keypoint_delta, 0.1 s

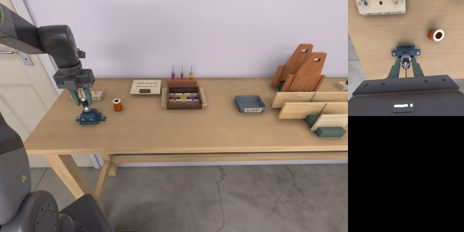R -327 412 538, 0 100 0, 100 0 7, 32. Base. Camera 1362, 1 67 75, 100 -1 0

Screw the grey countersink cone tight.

R500500500521500501479500499 B500500500
